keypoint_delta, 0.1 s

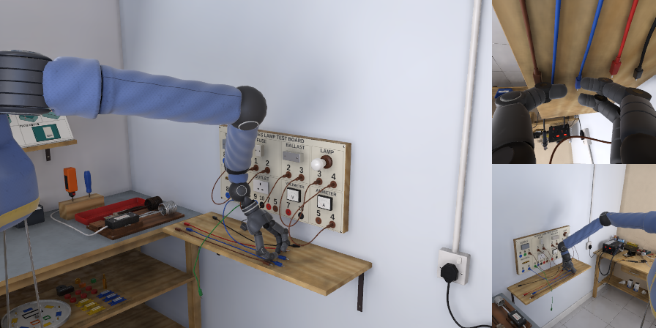R 107 736 1669, 52 84 -16, 57 -19 80, 19, tips 0 -23 159, 15 19 160, -15 18 160. Base. Camera 1577, 0 24 97, 100 1 0

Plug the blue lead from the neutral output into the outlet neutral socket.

R477466476503500504498502497t500501500i500500500m500500500 B500500500
